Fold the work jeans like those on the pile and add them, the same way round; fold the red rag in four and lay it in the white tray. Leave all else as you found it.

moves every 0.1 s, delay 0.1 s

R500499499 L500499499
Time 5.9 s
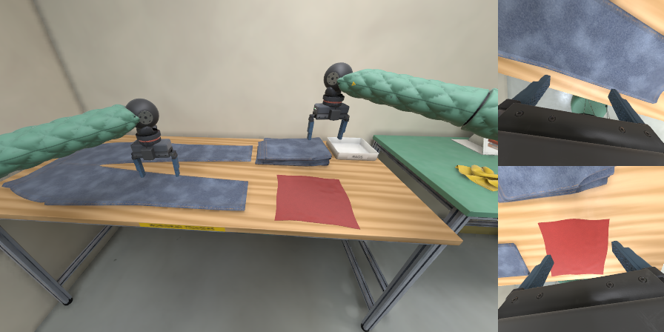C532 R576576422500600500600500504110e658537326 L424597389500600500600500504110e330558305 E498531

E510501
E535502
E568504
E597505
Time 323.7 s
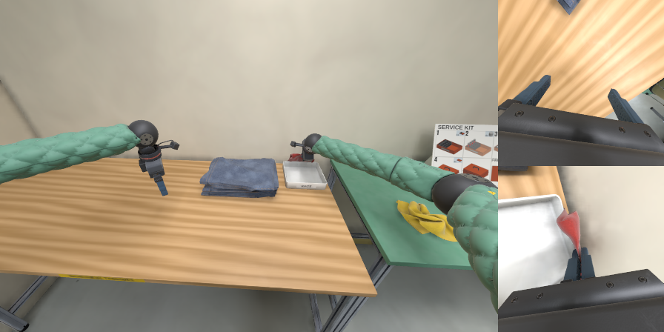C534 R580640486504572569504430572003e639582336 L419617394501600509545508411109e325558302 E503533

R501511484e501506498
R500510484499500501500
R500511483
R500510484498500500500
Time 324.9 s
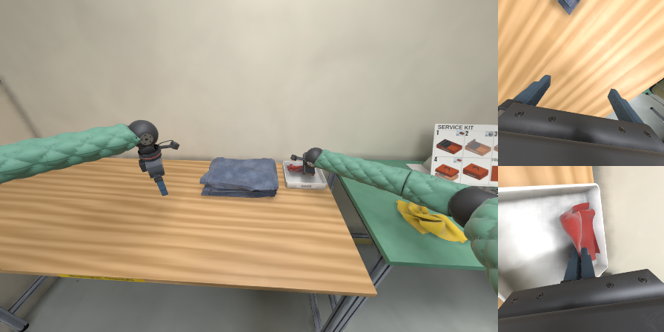C534 R579652471504574567504433574003e646587330 L419617394501600509545508411109e325558302 E503533

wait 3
R501498499
hold
hold
R501499497
R500500494499500500500
R500501491
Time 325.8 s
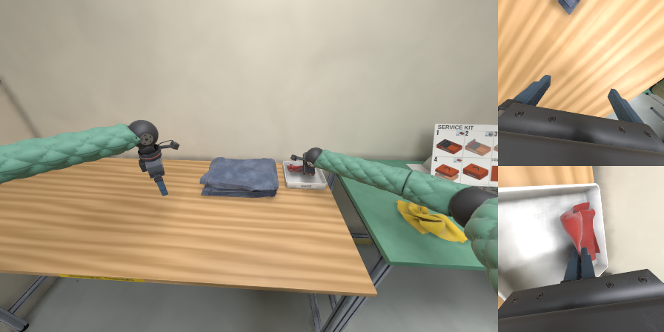C534 R579652471504574567504433574003e646587329 L419617394501600509545508411109e325558302 E503533

R500502489499500500500
R501503487498500500500
R500504487
R500504487498500501500
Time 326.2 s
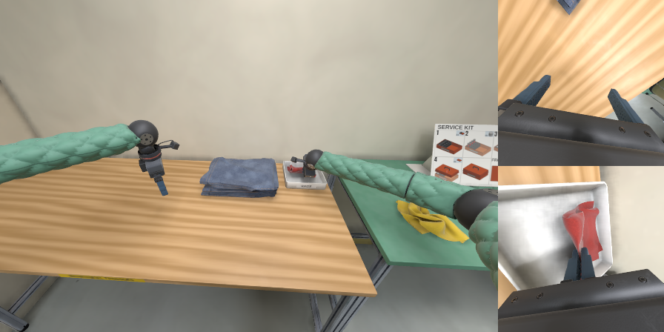C534 R579653466504575566504434575003e648587328 L419617394501600509545508411109e325558302 E503533

R500505487498500501500e498503501
R500505488498500500500e497502502
R500506488498500500500e497503502
R500507489498500500500
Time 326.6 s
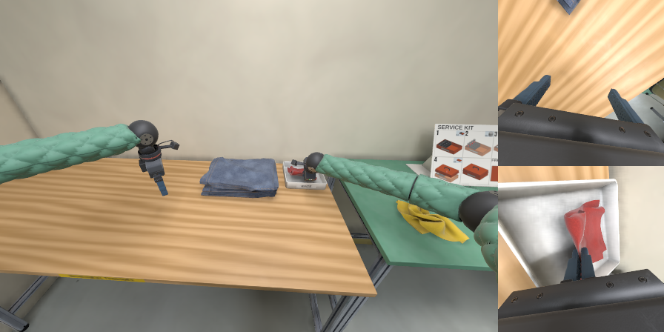C534 R578655462504577564505436577003e650587326 L419617394501600509545508411109e325558303 E503533

R500507490498500500500
R500505492498500500500
R500503494
R501501496
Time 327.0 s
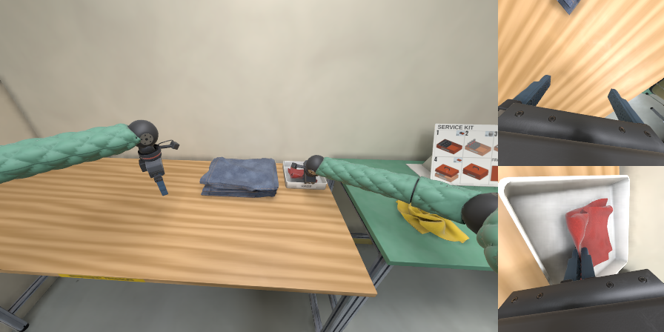C534 R578658459504579562505438578003e651588325 L419617394501600509545508411109e325558303 E503533

hold
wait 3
R500498499500500500510
R501498499500500500507
hold
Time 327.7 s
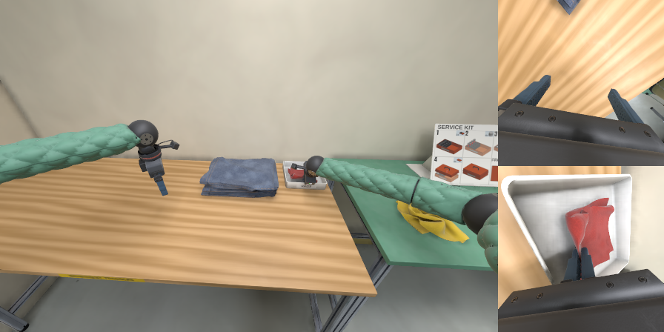C534 R578659458504579562504438579008e651588325 L419617394501600509545508411109e325558303 E503533

hold
R500499499500500500506
hold
R500499499500500501507
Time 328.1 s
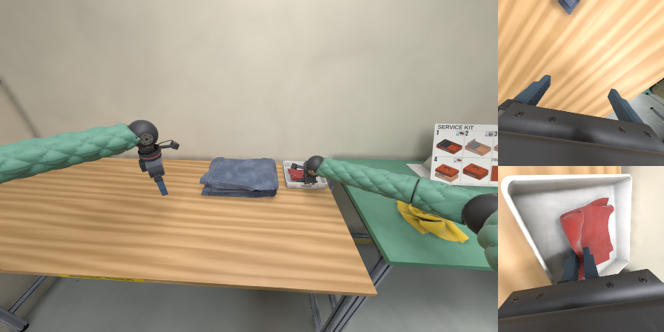C534 R578659458504579562504438579015e651588325 L419617394501600509545508411109e325558303 E503533

R501498498
hold
R501497497
R501495495
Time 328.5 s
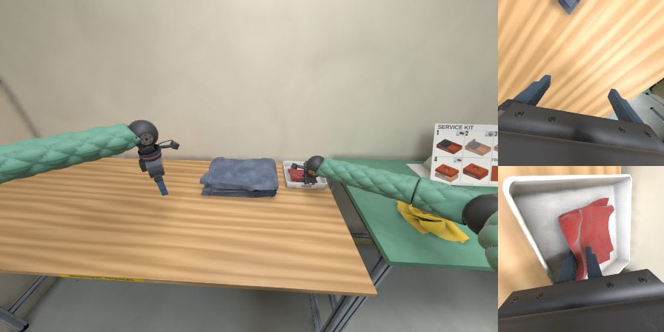C534 R578659458503579561505438579017e652588325 L419617394501600509545508411109e325558303 E503533

R500492491499500500500
R500489488
R500486486498500500500
R500485486497500500500
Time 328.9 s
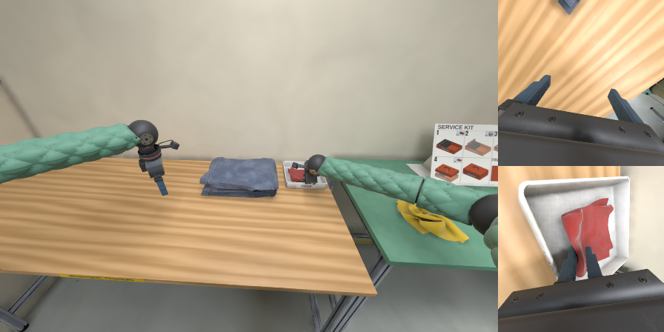C534 R578655454503579561505439579017e654587323 L419617394501600509545508411109e325558302 E503533

R500483488497500500500
R500482490497500500500
R500482491497500500500
R500481493497500501500e498491504
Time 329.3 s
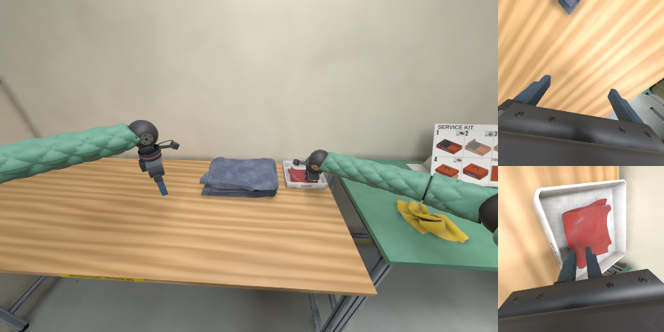C534 R578649450503582557505443582017e656584322 L419617394501600509545508411109e325558303 E503533

R501482494497500501500
R501480496497500500500
R500485496
R500488498498500500500
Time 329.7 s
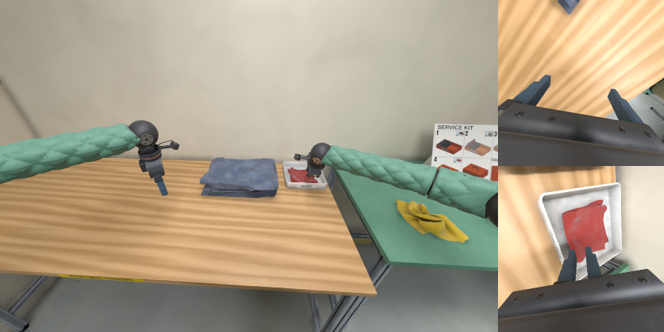C534 R578642448503584554505446584017e657580322 L419618394501600509545508411109e325558303 E503533

R501493499
hold
hold
R501494494500500500513
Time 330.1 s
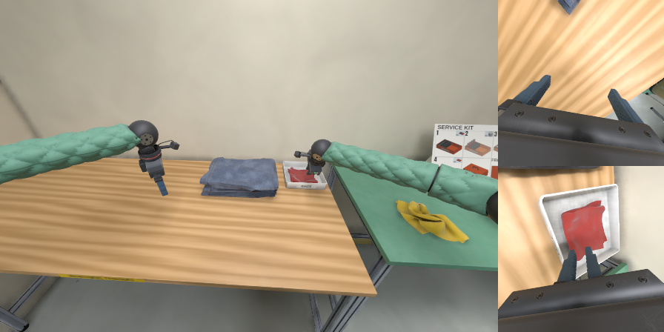C534 R578640448503585553505447585017e657578322 L419618394501600509545508411109e325559303 E503533

R501488490499500500526
R502481484498500500500
R502476478497499501529
R504472471496500501500
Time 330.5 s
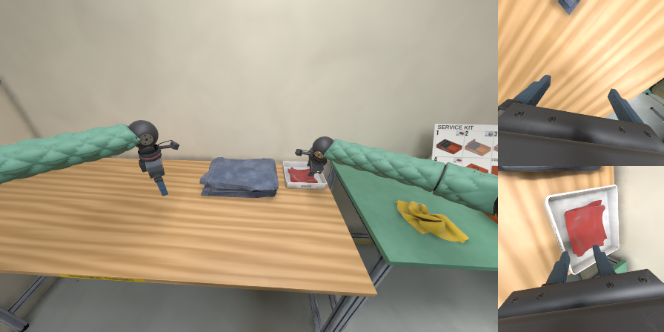C534 R578635443503586551505449586054e659577320 L419618394501600509545508411109e325558302 E503533

R504472467495500500514e510485492
R505475465494500500500
R504479463494499500513
R506482461494500500500
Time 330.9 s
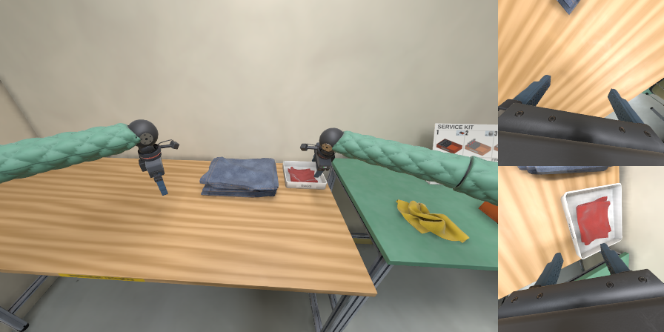C534 R579624431502589545505455589081e665570315 L419617394501600509545508411109e325558303 E503533

R506484459493500501513
R507484458493500501500
R508484457493500500513e512490485
R509486456493500500500
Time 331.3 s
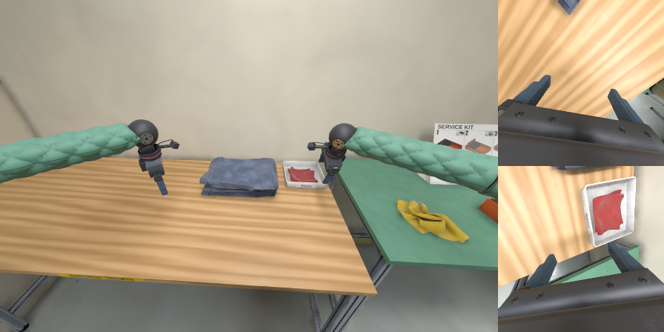C534 R581618414502593537505463593107e672567307 L419617394501600509545508411109e325558303 E503533

R510488455493500501500
R510490454493500501500
R510491454493500500500
R510494457493500500500
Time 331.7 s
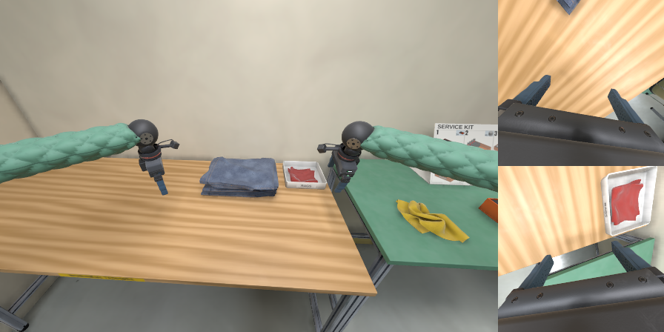C534 R585613396501596529505471596110e678563297 L419617394501600509545508411109e325558303 E503533

R509496462494500500500e510496483
R507498471495500500500
R505499480
R503499490
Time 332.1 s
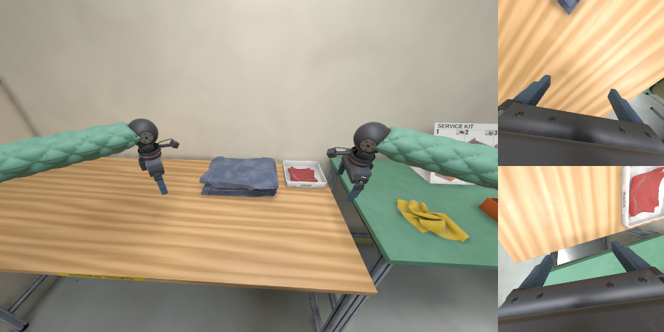C534 R588611383501598522505478597110e683561289 L419616395501600509545508411109e325558303 E503533

R501499496499500501500
hold
hold
hold
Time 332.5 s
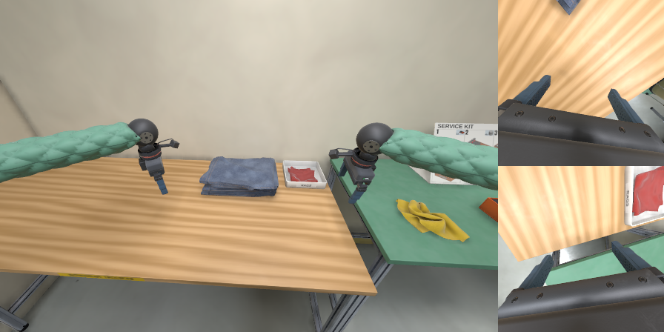C534 R589611381501598521505479598110e684561287 L419616395501600509545508411109e325558303 E503533

hold
hold
R499499499
hold
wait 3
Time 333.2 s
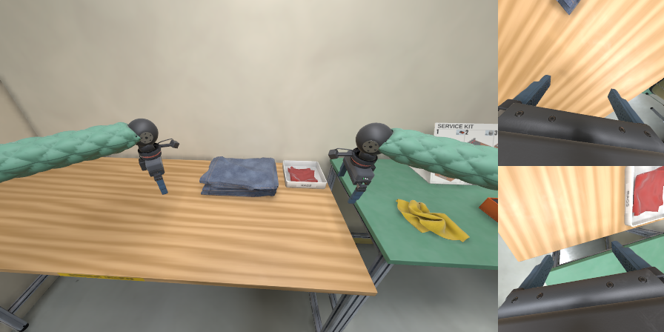C534 R588611381501598521505479598110e684561287 L419616394501600509545508411109e325558303 E503533

hold
hold
hold
hold
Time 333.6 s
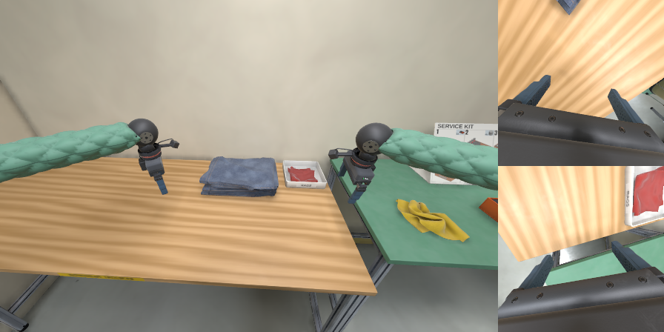C534 R588611381501598521505479598110e684561287 L419616394501600509545508411109e325558303 E503533

hold
hold
hold
hold
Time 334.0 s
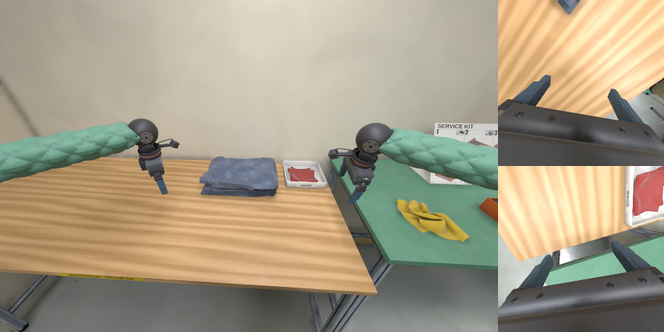C534 R588611381501598521505479598110e684561287 L419616394501600509545508411109e325558303 E503533

done
